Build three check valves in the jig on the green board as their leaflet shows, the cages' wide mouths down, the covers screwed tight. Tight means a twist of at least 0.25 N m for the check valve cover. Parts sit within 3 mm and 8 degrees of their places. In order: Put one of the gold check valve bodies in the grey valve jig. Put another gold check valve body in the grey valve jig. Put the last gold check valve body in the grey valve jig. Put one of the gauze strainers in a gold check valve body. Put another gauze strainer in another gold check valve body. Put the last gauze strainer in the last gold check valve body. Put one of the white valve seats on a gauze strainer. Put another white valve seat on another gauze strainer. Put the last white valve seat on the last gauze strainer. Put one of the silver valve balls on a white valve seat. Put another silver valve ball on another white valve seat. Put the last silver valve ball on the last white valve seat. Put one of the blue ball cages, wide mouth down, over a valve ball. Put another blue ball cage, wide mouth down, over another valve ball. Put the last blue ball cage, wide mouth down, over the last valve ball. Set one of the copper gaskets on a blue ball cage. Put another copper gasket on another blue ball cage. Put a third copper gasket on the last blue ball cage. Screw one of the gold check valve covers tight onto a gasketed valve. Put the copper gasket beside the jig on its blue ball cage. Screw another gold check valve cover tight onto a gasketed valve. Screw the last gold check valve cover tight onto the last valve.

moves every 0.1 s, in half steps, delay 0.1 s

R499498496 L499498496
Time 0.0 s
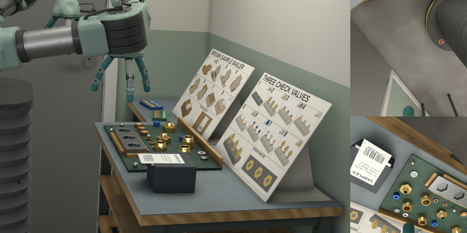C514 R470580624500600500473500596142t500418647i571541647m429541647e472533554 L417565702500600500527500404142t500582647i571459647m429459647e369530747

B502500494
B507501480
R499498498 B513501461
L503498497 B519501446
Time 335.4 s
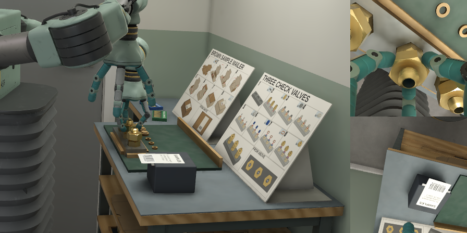C514 R472577575500600500500500600142t500418647i571541647m429541647e457532508 L470623692500600500594500467036t500526646i522487646m477487646e423558744

L498496499500662500500
L498496499500664500500e508474498
L498496499500664500500
L498496499500664500500
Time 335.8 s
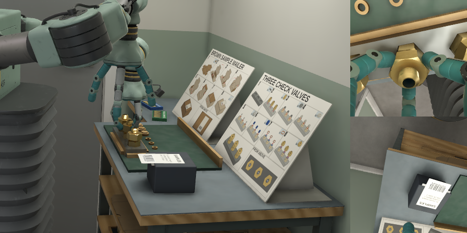C514 R472577575500600500500500600142t500418647i571541647m429541647e457532508 L470623692500600500535500406036t500526646i522487646m477487646e423555743

L498496499500664500500
L498496499500664500500
L498496499500662500500
L498496499500662500500
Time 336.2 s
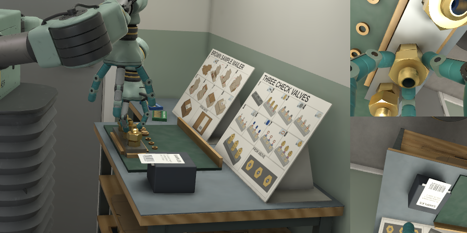C514 R472577575500600500500500600142t500418647i571541647m429541647e457532508 L470623692500600500451500413036t500526646i523487646m478487646e424552743

L498496499500662500500
L498496499500656500500
L498496499500616500500
hold
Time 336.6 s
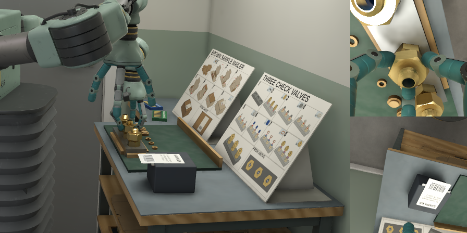C514 R472577575500600500500500600142t500418647i571541647m429541647e457532508 L470623692500600500403500477036t500526646i523487646m478487646e424550743

Lt500489496i486508494m514508494
Lt500491497i489507496m512507496
Lm512507495
Li488507495
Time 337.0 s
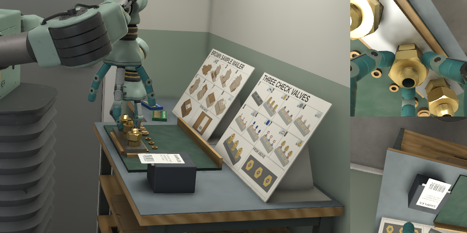C514 R472577575500600500500500600142t500418647i571541647m429541647e457532508 L470623692500600500401500488039t500527647i524487647m476486647e424549743

Lt500492497i490506496m510506496
Lt500497499i497502499m503502499
Lt500501500i501500500m499500500
L498496499t500502500i502499500m498499500
L498496499500494500500t500503500i503498500m497498500
L498496499500454500500t500504500i503498500m497498500
L498496499500406500500t500504500i503498500m496498500
L498498499500364500500t500503500e502510499
L498498499500346500500
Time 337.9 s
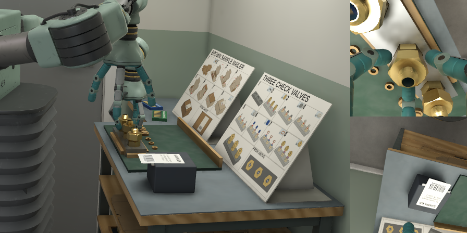C514 R472577575500600500500500600142t500418647i571541647m429541647e457532508 L470623692500600500407500462047t500532647i528484647m472484647e424550743

L498498499500340500500
L498496499500338500500
L498496499499336498500
L498498499502336499500
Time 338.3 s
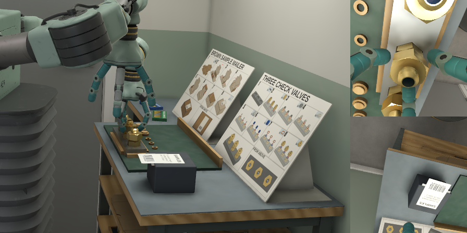C514 R472577575500600500500500600142t500418647i571541647m429541647e457532508 L470623692500600500467500405049t500533647i528484647m471484647e423553743

L498498499502336499500
L498498499500338500500
L499496498499338498500
L498496499499338498500
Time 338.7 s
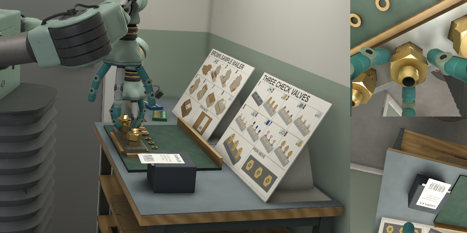C514 R472577575500600500500500600142t500418647i571541647m429541647e457532508 L470623692500600500552500414049t500533647i528484647m471484647e423556744

L498496499500338500500
L498498499500336500500e503518497
L499498498500336500500
L499498498500336500500
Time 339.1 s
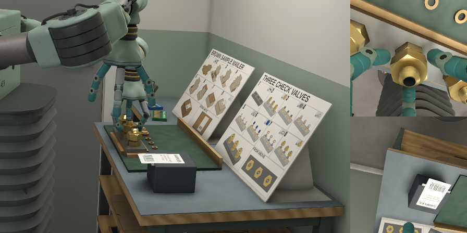C514 R472577575500600500500500600142t500418647i571541647m429541647e457532508 L470623692500600500599500485049t500533647i528484647m471484647e423559744

L499498498500338500500
L498498499500338500500
L498498499500338500500
L498496499500336500500
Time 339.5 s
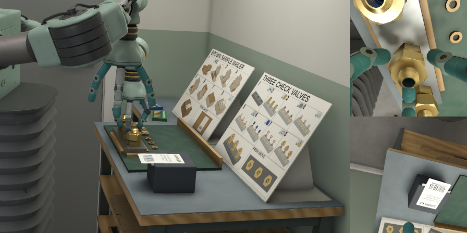C514 R472577575500600500500500600142t500418647i571541647m429541647e457532508 L470623692500600500575500566049t500533647i528484647m471484647e422563743

L498496499500336500500
L498496499500336500500e503522495
L498498499500338500500
L498498499500346500500
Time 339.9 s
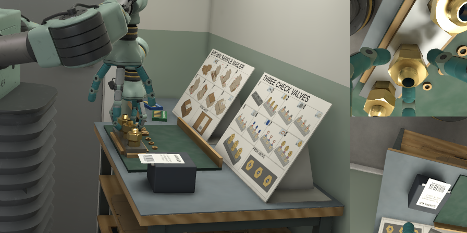C514 R472577575500600500500500600142t500418647i571541647m429541647e457532508 L470623692500600500498500600049t500533647i528484647m471484647e422566743

L497498497500386500500
hold
L499496496500472500500
hold
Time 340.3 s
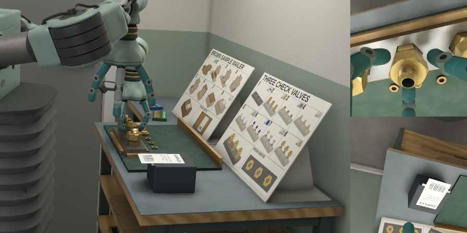C514 R472577575500600500500500600142t500418647i571541647m429541647e457532508 L470623692500600500442500582049t500533647i528484647m471484647e422569743

hold
hold
Lt500496500i496502500m505502500
Lt500495500i495502500m505503500
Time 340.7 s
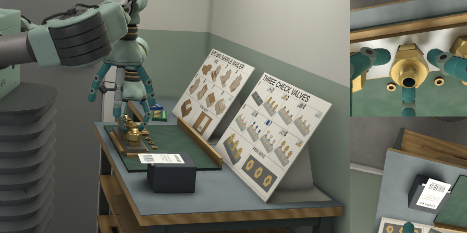C514 R472577575500600500500500600142t500418647i571541647m429541647e457532508 L470623692500600500440500580048t500532647i528484647m472484647e422569743

Lt500495500i495502500m505503500
L498498499499510498500t500495500i495503500m505503500
L498498499499550498500t500495500i496503500m503501500
L498498499502596499500t500498499i497502499m504502498
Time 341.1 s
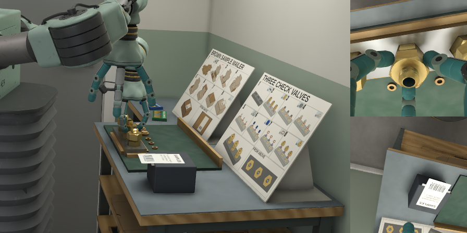C514 R472577575500600500500500600142t500418647i571541647m429541647e457532508 L470623692500600500445500584038t500527647i523486647m476487648e422569743

L498498499502634499500t500493497i491506496m510506495
L498498499502652499500t500488495i486509493m516509492
L498498501500660500500m516508493
L498496501500662500500t500488495i486509493m516508493
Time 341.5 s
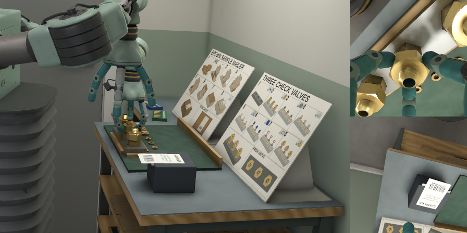C514 R472577575500600500500500600142t500418647i571541647m429541647e457532508 L470623692500600500516500599036t500526646i522487646m477487646e422565743

L498496499500664500500t500487495i484510493m517509493
L498496499500662500500e506472500
L498496499500664500500
L498496499502662499500m517509492
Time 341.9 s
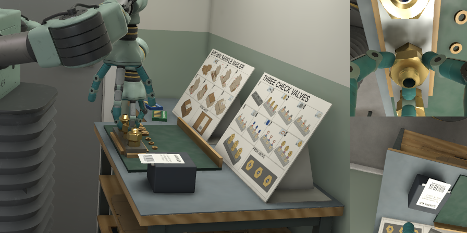C514 R472577575500600500500500600142t500418647i571541647m429541647e457532508 L470623692500600500586500551036t500526646i522487646m477487646e423561744

L498496499502664499500
L498496499500664500500
L498496499500664500500
L498496499500662500500
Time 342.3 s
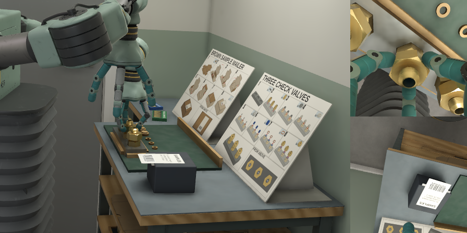C514 R472577575500600500500500600142t500418647i571541647m429541647e457532508 L470623692500600500594500466036t500526646i522487646m477487646e423558744

L498496499500662500500
L498496499500662500500
L498496499500664500500
L498496499500664500500e510476497
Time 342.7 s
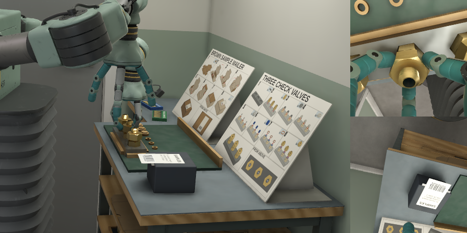C514 R472577575500600500500500600142t500418647i571541647m429541647e457532508 L470623692500600500535500406036t500526646i522487646m477487646e423556744

L498496499500664500500
L498496499500664500500
L498496499500662500500
L498496499500662500500
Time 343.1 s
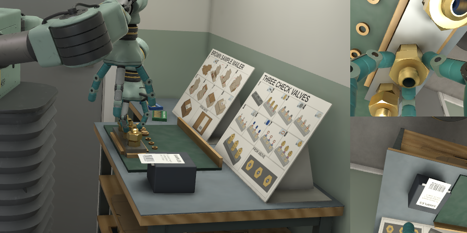C514 R472577575500600500500500600142t500418647i571541647m429541647e457532508 L470623692500600500451500413036t500526646i522487647m477487646e424552743

L498496499502662499500
L498496499502656499500
L498496499500616500500
L498496499500568500500
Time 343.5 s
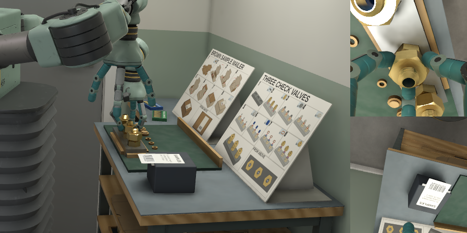C514 R472577575500600500500500600142t500418647i571541647m429541647e457532508 L470623692500600500403500477036t500526646i522487647m478487646e424550743

Lt500489496i486509493m514508494
Lt500491497i489507495m512506496
hold
hold
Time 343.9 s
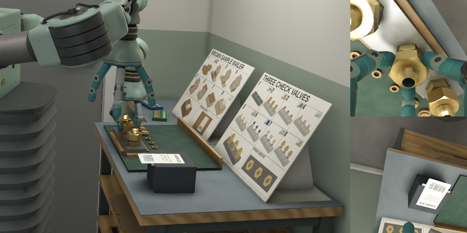C514 R472577575500600500500500600142t500418647i571541647m429541647e457532508 L470623692500600500401500489037t500527646i523487647m477487647e424549743

Lt500493498i490506496m510505497
Lt500498499i497502499m503502499
Lt500501500i501500500m499500500
L498496499500492500500t500502500i502499500m498499500
L498496499500452500500t500503500i503498500m497498500
L498498499500404500500t500504500i503498500m496498500
L498498499500366500500t500504500i504498500e502514499
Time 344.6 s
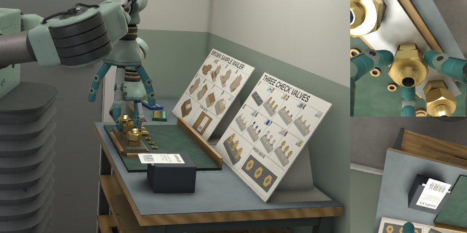C514 R472577575500600500500500600142t500418647i571541647m429541647e457532508 L470623692500600500404500470044t500530647i526485647m474485647e424550743

L498498499500346500500
L498496499500340500500
L498496499500338500500
L498496499500338500500
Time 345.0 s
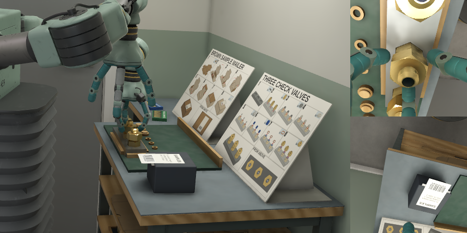C514 R472577575500600500500500600142t500418647i571541647m429541647e457532508 L470623692500600500458500409049t500533647i529484647m472484647e424553743

L498498499500338500500
L498498499499336498500e500516500
L499498498499336498500
L498498499500336500500
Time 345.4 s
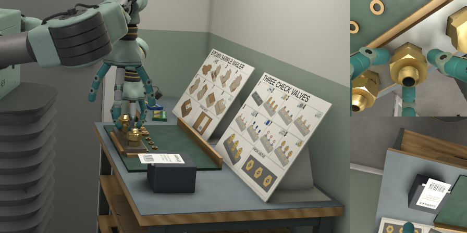C514 R472577575500600500500500600142t500418647i571541647m429541647e457532508 L470623692500600500542500409049t500533647i529484647m472484647e423555744

L498496499500338500500
L498498499500338500500
L498496499500338500500
L498498499500338500500
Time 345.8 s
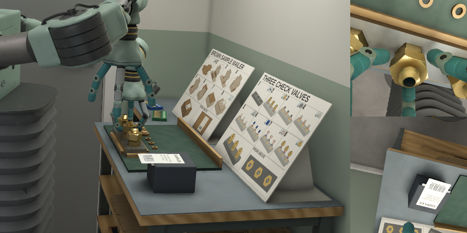C514 R472577575500600500500500600142t500418647i571541647m429541647e457532508 L470623692500600500596500474049t500533647i529484647m472484647e423559744

L498496499500336500500
L499498498500336500500
L499498496500336500500
L499498496500338500500e503518497
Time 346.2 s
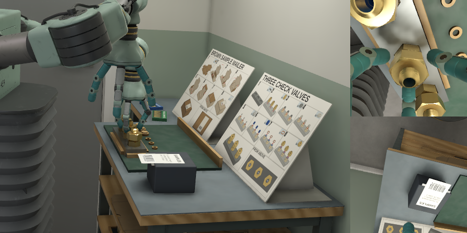C514 R472577575500600500500500600142t500418647i571541647m429541647e457532508 L470623692500600500582500557049t500533647i529484647m472484647e422562744

L498498499500338500500
L498496499500338500500
L498496499500336500500
L498496499500336500500
